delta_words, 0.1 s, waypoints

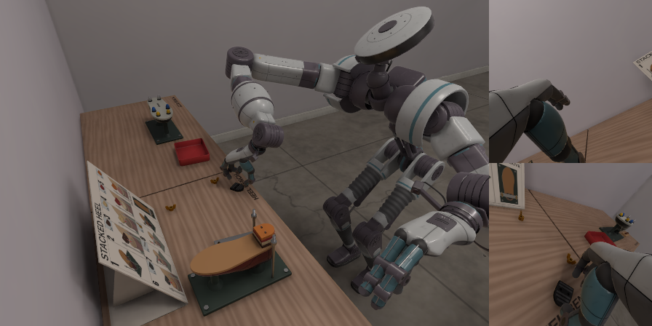R -46 724 955, -1 100 0, -86 -1 51, 37, tips 22 19 142, 23 97 143, 9 54 93. L 232 480 317, -50 78 -37, 63 62 46, 119, tips 21 14 152, 30 -130 154, 6 -130 154. Base. Camera 761, -2 56 83, 100 3 0

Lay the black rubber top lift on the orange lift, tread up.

R right 1 down 4 ccw 1 open 1t500500500i500501501m500500500 L down 1 near 1 tipaway 0t500500500i500500500m500500500 B500499500
